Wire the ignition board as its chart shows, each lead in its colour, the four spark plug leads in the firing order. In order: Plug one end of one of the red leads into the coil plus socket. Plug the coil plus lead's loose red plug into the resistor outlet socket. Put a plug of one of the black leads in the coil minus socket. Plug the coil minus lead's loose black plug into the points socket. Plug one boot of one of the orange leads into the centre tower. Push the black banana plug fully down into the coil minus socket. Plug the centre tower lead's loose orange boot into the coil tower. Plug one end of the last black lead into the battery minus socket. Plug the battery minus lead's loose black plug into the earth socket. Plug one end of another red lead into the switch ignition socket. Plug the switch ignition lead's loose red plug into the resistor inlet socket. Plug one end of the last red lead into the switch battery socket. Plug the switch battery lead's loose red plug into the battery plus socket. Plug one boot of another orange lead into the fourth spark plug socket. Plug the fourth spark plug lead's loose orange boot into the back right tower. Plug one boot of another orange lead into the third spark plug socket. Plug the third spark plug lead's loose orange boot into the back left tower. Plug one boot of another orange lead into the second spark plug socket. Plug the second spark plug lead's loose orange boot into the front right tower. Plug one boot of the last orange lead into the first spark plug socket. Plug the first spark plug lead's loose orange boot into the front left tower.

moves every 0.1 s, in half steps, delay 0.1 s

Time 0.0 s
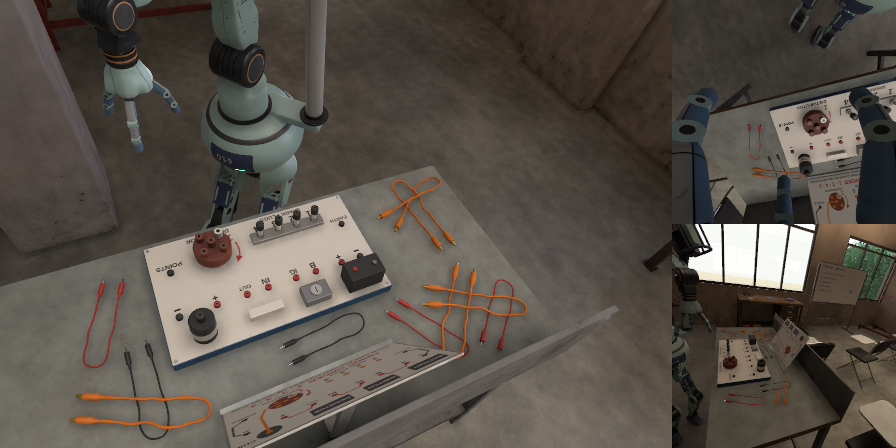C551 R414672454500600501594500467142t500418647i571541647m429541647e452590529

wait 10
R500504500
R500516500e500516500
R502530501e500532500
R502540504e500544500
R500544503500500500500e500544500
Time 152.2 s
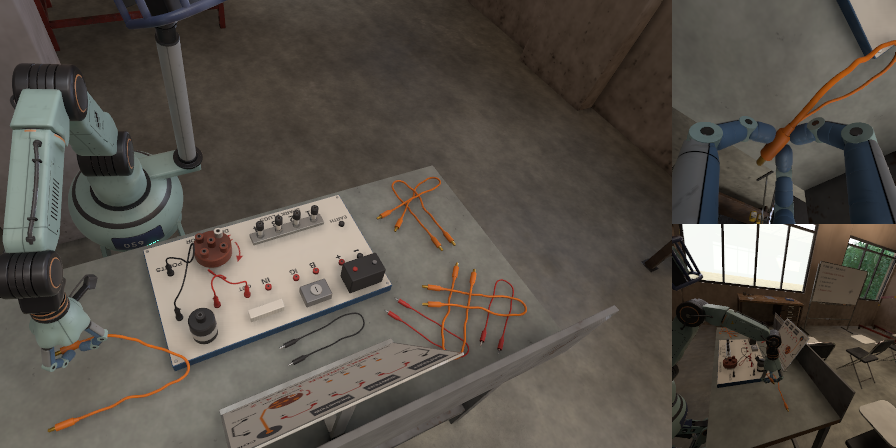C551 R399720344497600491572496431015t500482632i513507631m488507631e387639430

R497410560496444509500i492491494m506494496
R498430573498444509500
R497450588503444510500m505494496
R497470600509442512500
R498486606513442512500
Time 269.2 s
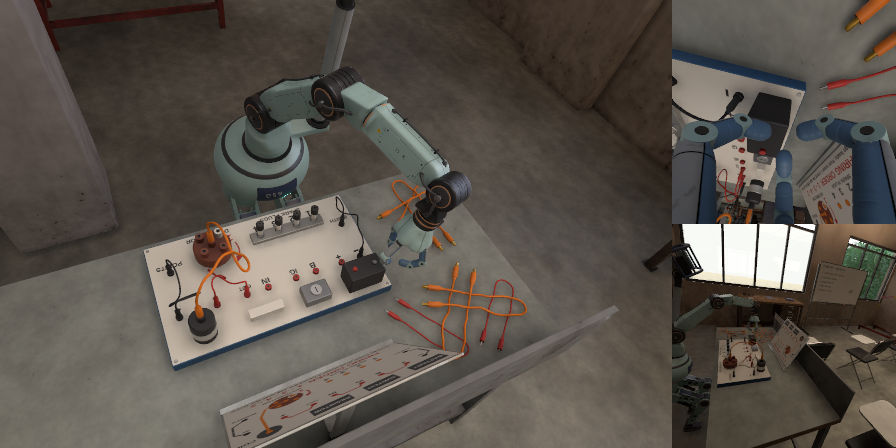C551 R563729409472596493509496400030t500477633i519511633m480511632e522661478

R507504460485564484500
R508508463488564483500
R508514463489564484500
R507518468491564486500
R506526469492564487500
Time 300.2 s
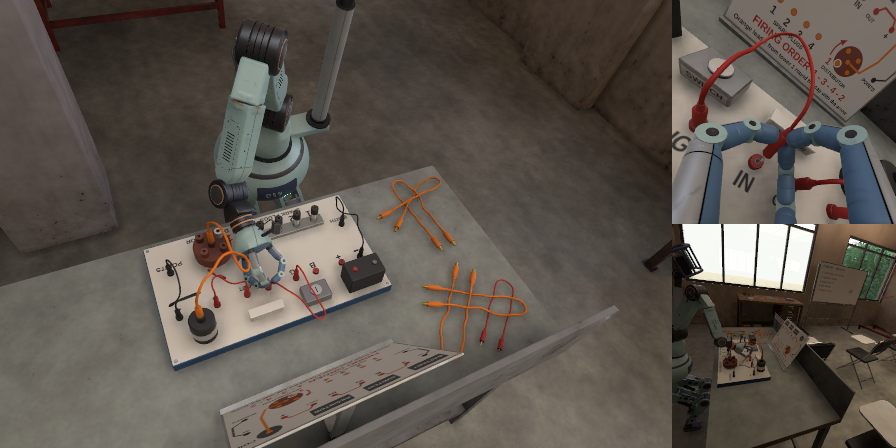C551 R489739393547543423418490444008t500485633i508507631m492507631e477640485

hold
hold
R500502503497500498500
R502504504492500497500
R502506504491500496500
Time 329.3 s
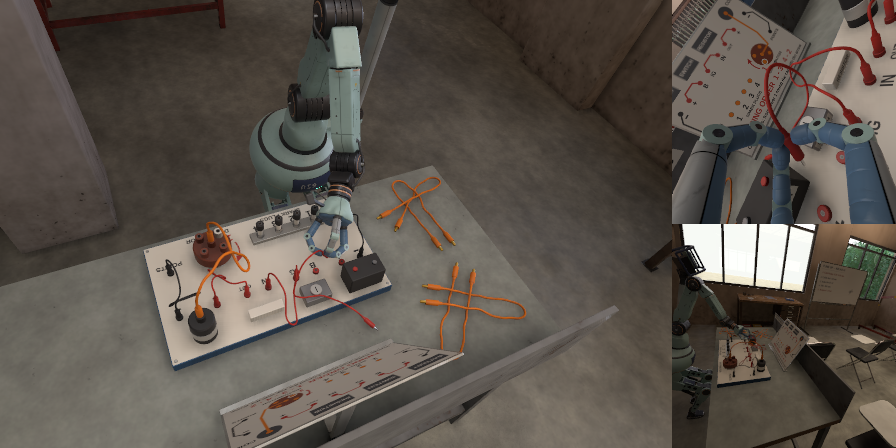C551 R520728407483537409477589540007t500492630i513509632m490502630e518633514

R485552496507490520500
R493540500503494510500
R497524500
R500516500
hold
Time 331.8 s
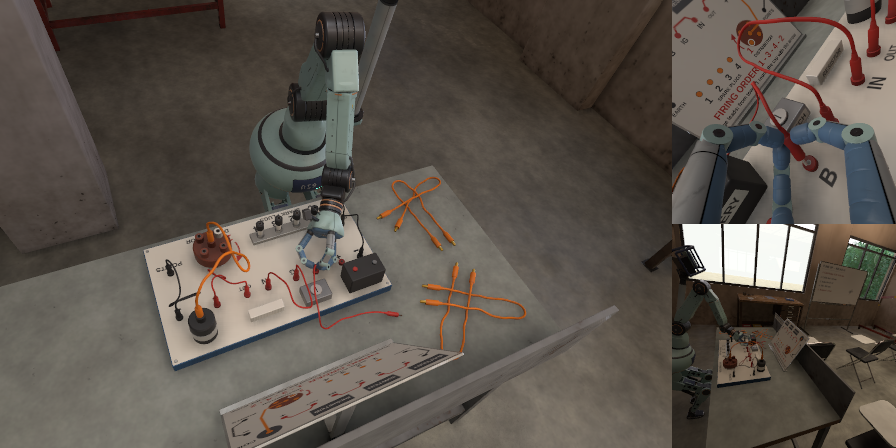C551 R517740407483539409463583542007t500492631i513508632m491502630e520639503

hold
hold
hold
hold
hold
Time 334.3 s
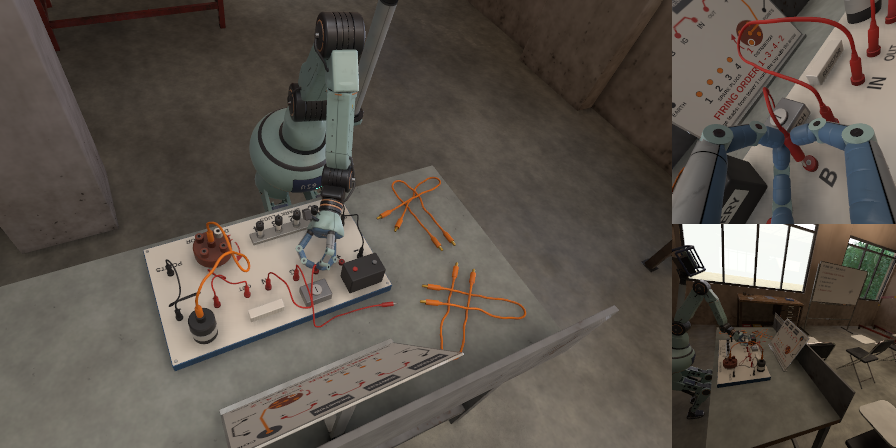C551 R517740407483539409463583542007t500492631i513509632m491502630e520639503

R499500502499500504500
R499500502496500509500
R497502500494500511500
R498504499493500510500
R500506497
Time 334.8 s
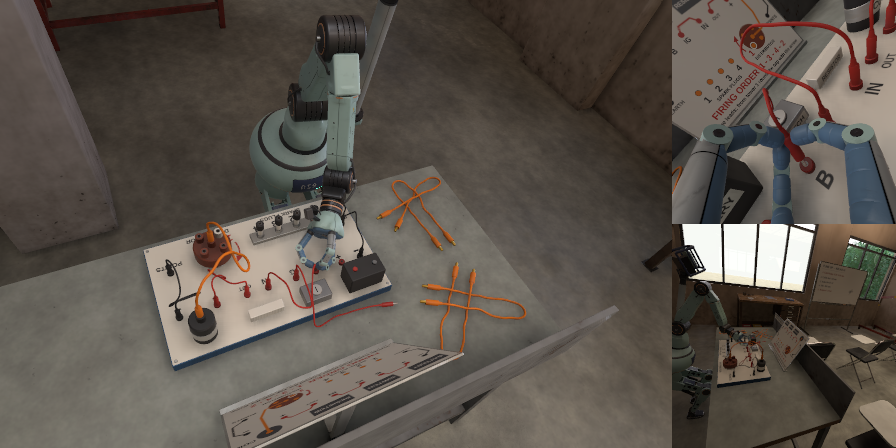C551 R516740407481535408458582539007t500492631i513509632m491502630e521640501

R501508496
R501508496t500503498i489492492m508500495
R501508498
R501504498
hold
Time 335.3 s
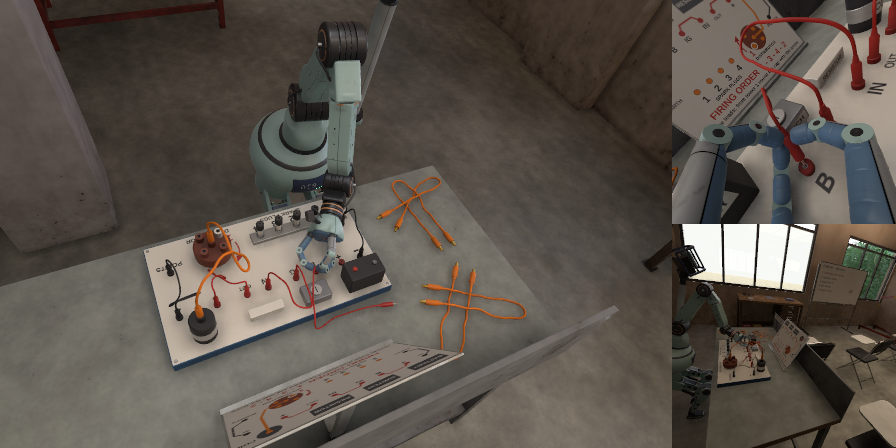C551 R516742406481533408457582538007t500491631i513508632m491502630e522642498

hold
hold
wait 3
R501500506i490494493m507502496
R502500511t500503499i491494494m506502497
R502500511t500502499m505503497
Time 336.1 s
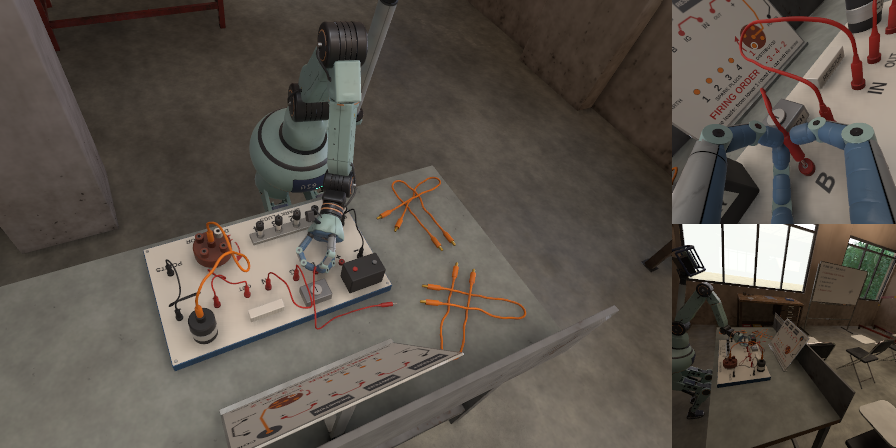C551 R516741406481533408457582538007t500491631i513508632m491502630e522642498

R502502511i492495495
R502502511m505503497
R502502511i492496495
R502502511t500502499
R503502510504500501500
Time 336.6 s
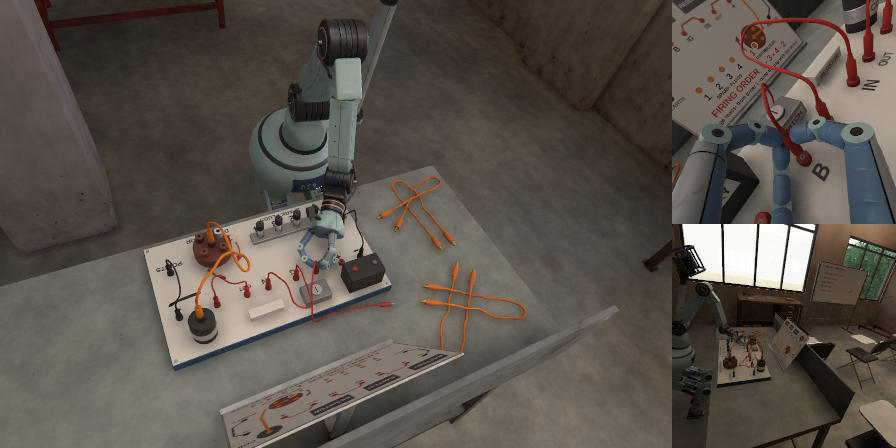C551 R517741409481533408457582538008t500490631i514507632m490502630e522641500

R502500507522502497500
R499500504538502493500
R499498504537500490500
R502498501529498492500i493496495
R503500500515498496500m505503498
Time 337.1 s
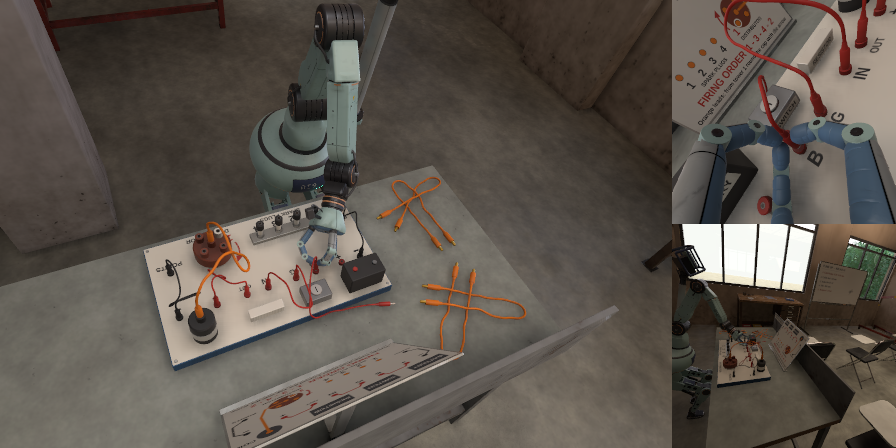C551 R517742411482553417460573555009t500490632i514508632m490502630e519636508

R502500501506500499500
hold
hold
R500502500t500504497i490495494m505500498
R500504500t500509494i485492489m510497494
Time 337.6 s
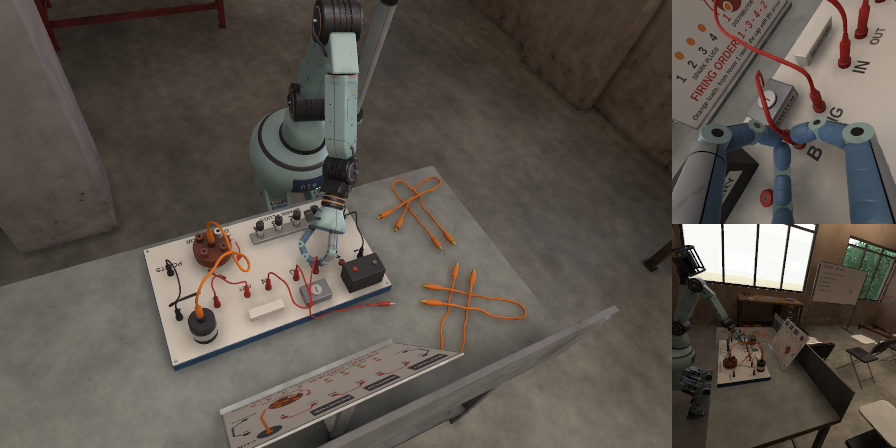C551 R517742411483559421461570560008t500490632i514508633m490503630e518635510

R500506500t500512490i480490483m514495489
R500508500
R500510500i480489483m513497492
R501508498m513498493
R503510500
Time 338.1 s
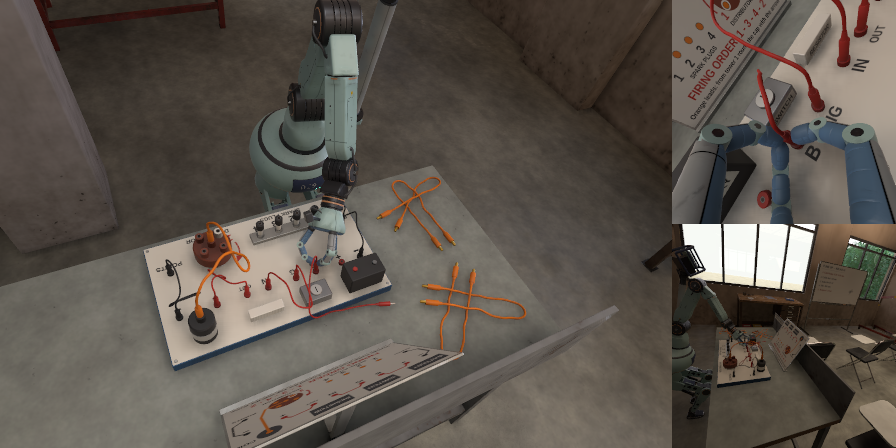C551 R517743411483559421461570560007t500491631i513509632m492500628e518635510

R503512500
R500514500
R500514500
R501514498m512500494
R501514498
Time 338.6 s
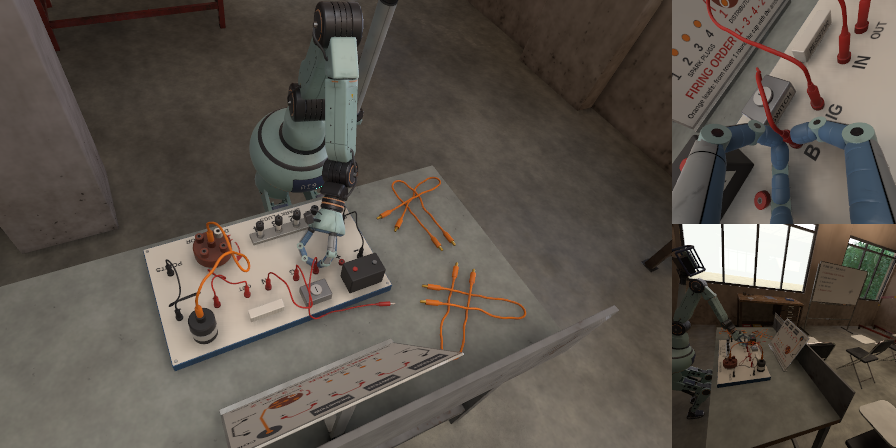C551 R517744411483559421461570560007t500490631i514508632m492500628e519636508

hold
R500512500
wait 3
R500508500t500510493i484491488m509501497
R500506500t500504498i494497497m503500499
R501502498t500499500i501500500m499500500
R501500498t500497500i503502500m497502500
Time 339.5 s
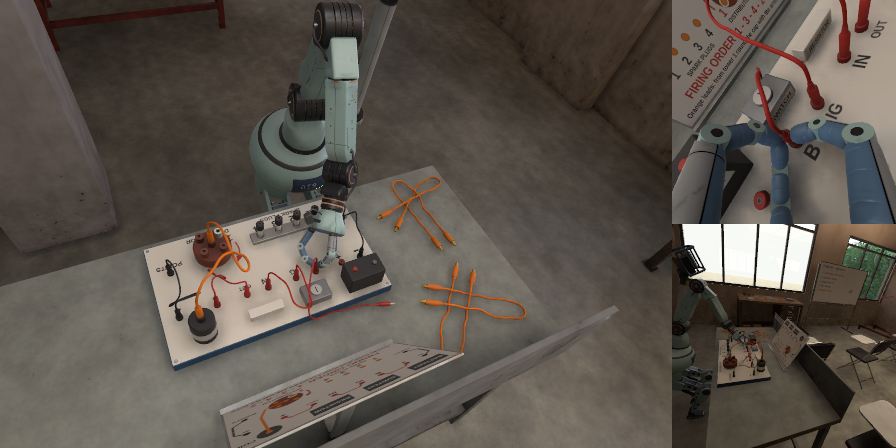C551 R517745411483559421461570560007t500490632i514508632m492500628e519636508

R500498500t500499500i501500500m499500500
R500496500t500498500i501501500m498501500
R500494503t500493500i505503500m494504501
R503490510t500491500i504503500m492508502
R504484515t500494501i502502500m494507503
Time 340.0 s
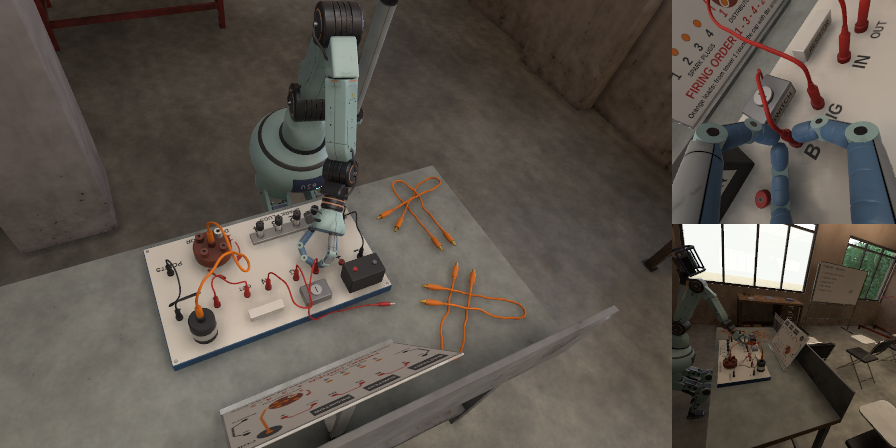C551 R517744412483559421461570560015t500485632i517509632m488501628e519636509

R506476525t500495501i502502500m494507503
R506468535t500494500i503502500m494506502
R508454539t500495500
R513442540498502499500t500496500i504502500m495503501
R520428530496506492500t500496500i504502500m495503500
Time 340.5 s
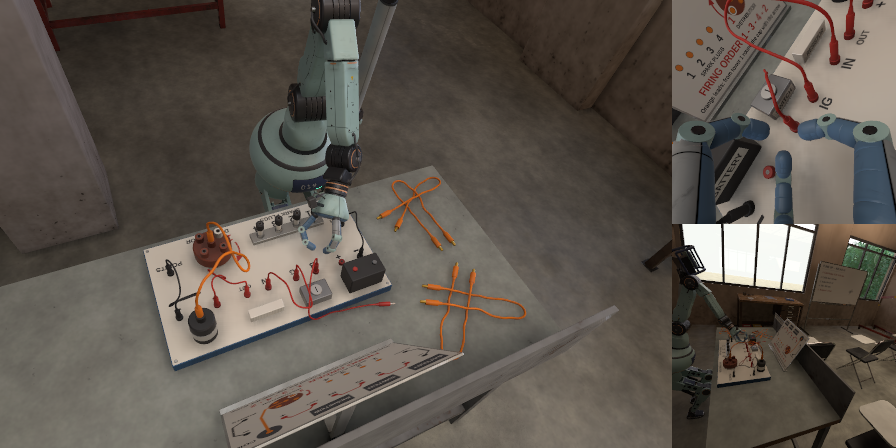C551 R519736419483559421461570560034t500475632i521512632m479512632e516631521

R527418518494512488500t500496500i504502500m496503500
R534408501490520480500t500493503i506504503m494504503
R544400488488528469500t500496502i504502502m496502502
R551398478489536462500t500495506i509505509m492505509
R558400473494540455500t500496505i506503506m495503506
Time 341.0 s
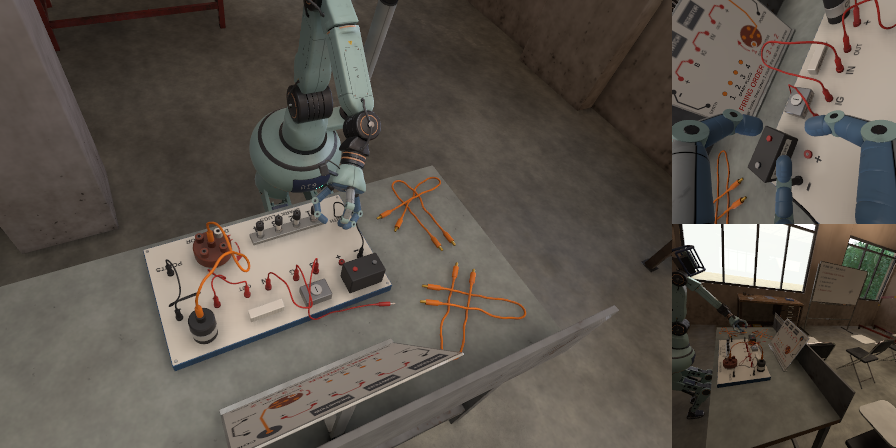C551 R527712422480556419482579559049t500467634i528516634m472516634e510627537

R565416466500540453500t500491511i508505510m492504510
R570438463506540452500t500496505i502501503m498501503
R570476463518540453500t500494505i504502505m496502505
R568516463528538456500
R559554464537536460500
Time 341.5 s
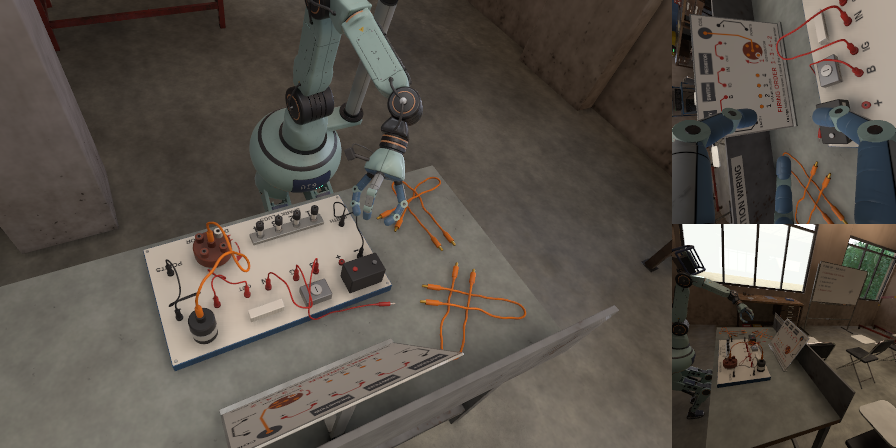C551 R545694414477568431539572558068t500459645i537521645m463521644e514629528

R551580468543534462500t500498501
R543596472548532463500
R536600475549530462500
R534602475550530460500
R534600475547526460500
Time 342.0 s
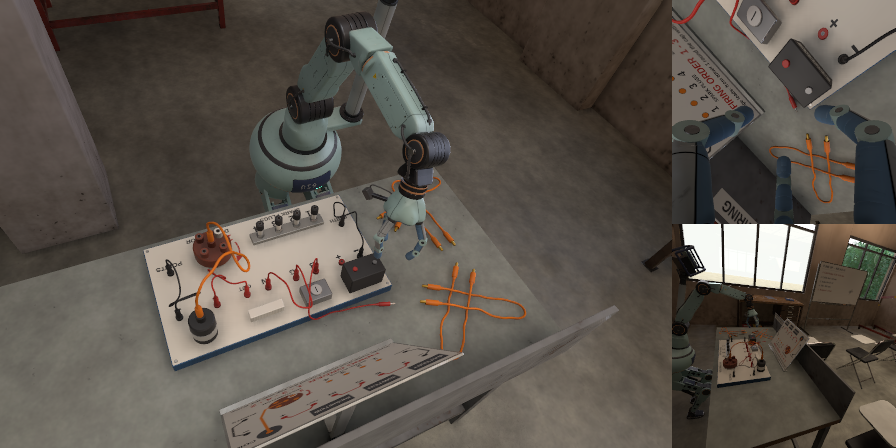C551 R559716407490595472577525559074t500455647i539522647m461522647e528641501

R528588479540522463500
R522572484534518468500
R516550489524512475500
R510534493515506484500
R504516498508504493500
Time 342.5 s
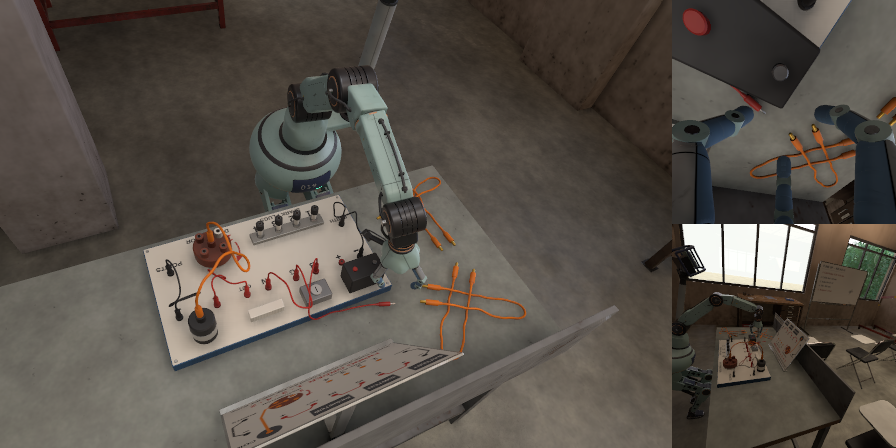C551 R568737403518598507588481543074t500455647i539522647m461522647e529659479

R502504501502502497500
R500500500
hold
R500502500
R502510501499498502500
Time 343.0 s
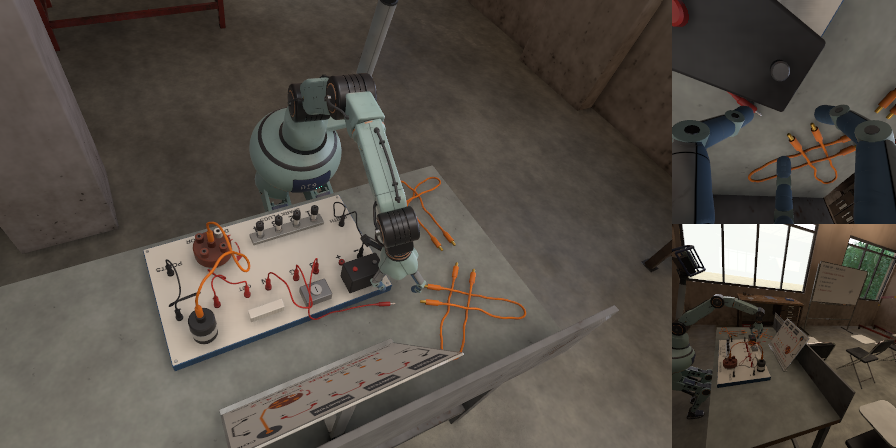C551 R568739403522597510588476541074t500455647i539522647m461522647e529661477

R502522501498496503500
R502540501497492508500
R502552501496492509500
R501548498495494506500
R501540496498494503500
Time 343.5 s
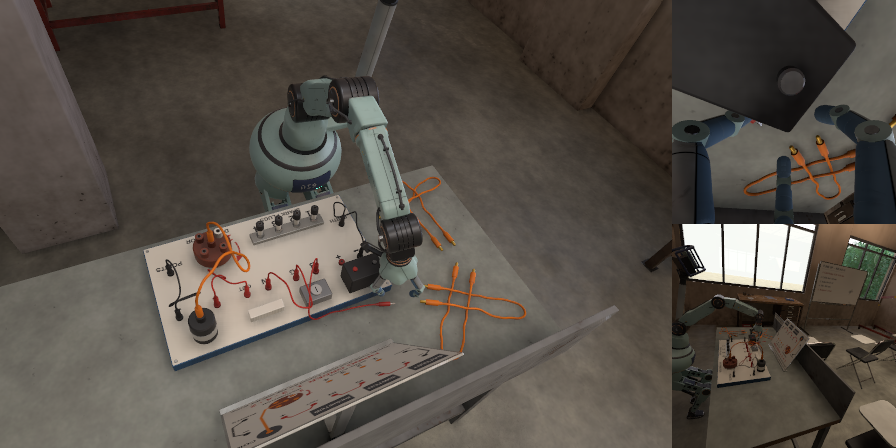C551 R569747403517598509587481546074t500455647i539522647m461522647e531663477

R504526488
R506514479
R506506472499500502500
R507502468
R507500470
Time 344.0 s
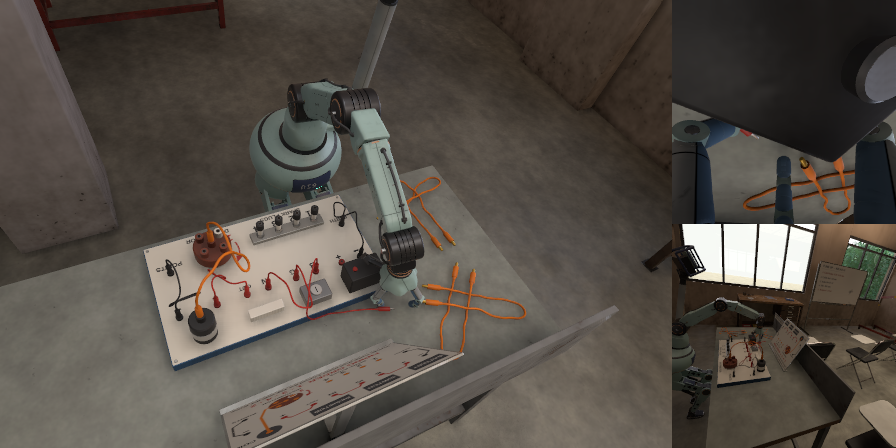C551 R569753399515599508586483548074t500455647i539522647m461522647e533669472

R505498474t500501500i498499500m502499500
R503490482i499500500m501500500
R500482493t500503496i497498496m503499496
R498472499t500506499i492496498m507496498
R496466495499496502500t500503497i496498495m503498495
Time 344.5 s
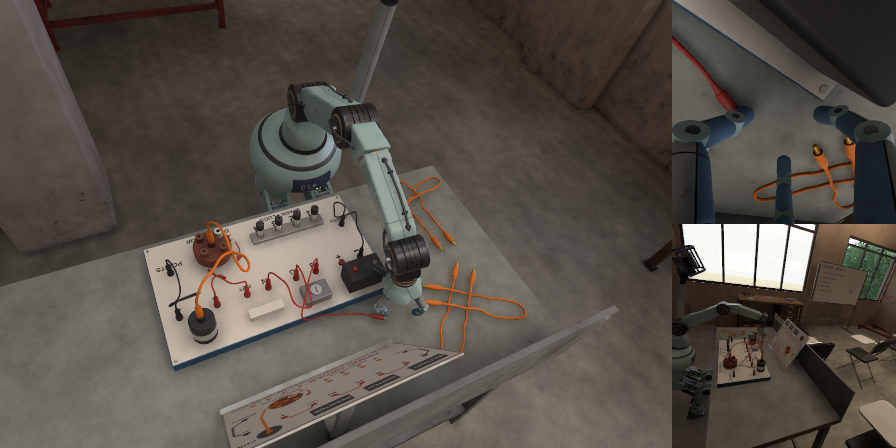C551 R571751393515599508586483548070t500457646i537521646m463521646e533676469

R492474491496492505500t500504494i497499494m503498494
R488490489495488506500i499499494
R487498488494486508500t500503494i498499494m502499494
R485500486494486508500t500507493i497498494m503498494
R485500486494486508500t500508495i496498495m504498495
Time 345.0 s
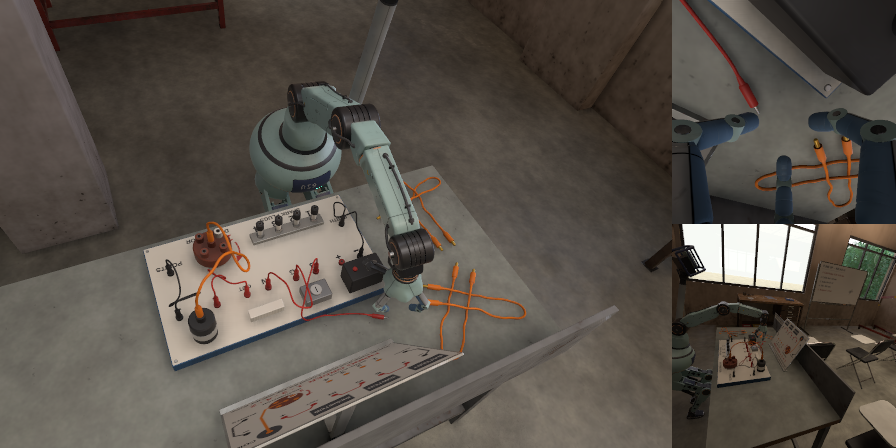C551 R568746390510599506582489556057t500463638i531518638m469518638e534676468

R485502486494488508500t500508497i491495497m509495497
R485502486494488508500t500506499i496498499m504498499
R487500488494486508500t500505499i495497499m505497499
R490500490495490506500t500504500i495497500m505497500
R493500492496494505500t500494502i497498499m503498499
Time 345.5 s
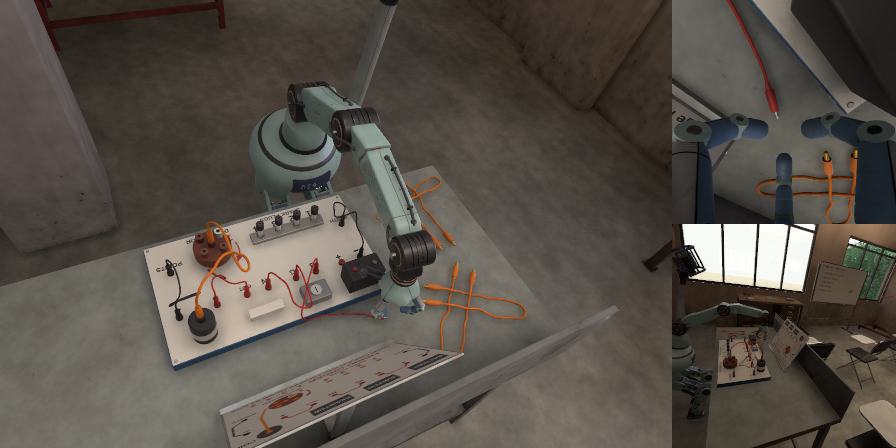C551 R564747387502600501575498566038t500474633i524514633m476514633e534678468

Rt500502497i489494495m511494495
Rt500504498i496498498m504498498
Rt500511495i492495495m508495495
Rt500501502i504502503m496502503
R498502499t500498502
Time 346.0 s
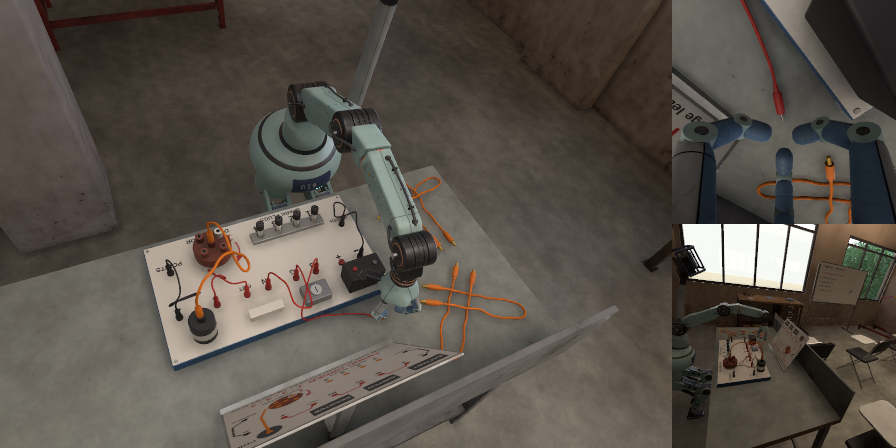C551 R563747386500600500573500568021t500479631i515509629m485509630e534678468

R487514498502510501500
R476530495503522502500
R468542493504530505500
R463546492505532506500
R476536495503520502500
